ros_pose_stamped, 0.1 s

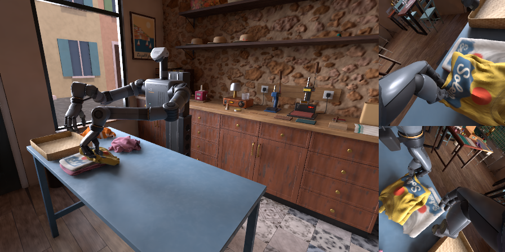R 655 -79 210, -20 -10 -98, 86 45 -22, 49, tips 17 14 123, 27 80 125, 6 80 125, -16 80 121. L 681 116 112, -24 10 -97, -89 38 25, 2, tips 18 -34 125, 24 -53 126, 6 -53 125, -13 -49 121. Base. Camera 1110 1067 562, -76 -58 -30, -62 79 2
right_pose: {position: {x: 0.6549, y: -0.0785, z: 0.2101}, orientation: {x: -0.514, y: -0.851, z: 0.092, w: 0.060}}
right_gripper: {position: 0.0494}
right_thumb: {thumb_x: 0.0172, thumb_y: 0.0137, thumb_z: 0.1235}
right_index: {index_x: 0.0265, index_y: 0.0795, index_z: 0.1249}
right_middle: {middle_x: 0.0056, middle_y: 0.0797, middle_z: 0.1247}
right_ring: {ring_x: -0.0156, ring_y: 0.0805, ring_z: 0.1214}
left_pose: {position: {x: 0.6813, y: 0.1162, z: 0.1117}, orientation: {x: 0.546, y: -0.828, z: -0.106, w: 0.072}}
left_gripper: {position: 0.0023}
left_thumb: {thumb_x: 0.0177, thumb_y: -0.0342, thumb_z: 0.1246}
left_index: {index_x: 0.0240, index_y: -0.0530, index_z: 0.1257}
left_middle: {middle_x: 0.0056, middle_y: -0.0532, middle_z: 0.1254}
left_ring: {ring_x: -0.0127, ring_y: -0.0486, ring_z: 0.1214}
base: {forward: 0.0000, left: 0.0000, turn_left: 0.000}

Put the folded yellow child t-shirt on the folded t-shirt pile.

right_pose: {position: {x: 0.6743, y: -0.0384, z: 0.1919}, orientation: {x: -0.513, y: -0.849, z: 0.103, w: 0.069}}
right_gripper: {position: 0.0497}
right_thumb: {thumb_x: 0.0172, thumb_y: 0.0134, thumb_z: 0.1235}
right_index: {index_x: 0.0269, index_y: 0.0796, index_z: 0.1249}
right_middle: {middle_x: 0.0056, middle_y: 0.0798, middle_z: 0.1246}
right_ring: {ring_x: -0.0159, ring_y: 0.0807, ring_z: 0.1214}
left_pose: {position: {x: 0.6812, y: 0.1162, z: 0.1119}, orientation: {x: 0.546, y: -0.828, z: -0.105, w: 0.073}}
left_gripper: {position: 0.0000}
left_thumb: {thumb_x: 0.0220, thumb_y: -0.0730, thumb_z: 0.1059}
left_index: {index_x: 0.0218, index_y: -0.0286, index_z: 0.1140}
left_middle: {middle_x: 0.0056, middle_y: -0.0419, middle_z: 0.1194}
left_ring: {ring_x: -0.0131, ring_y: -0.0479, ring_z: 0.1212}
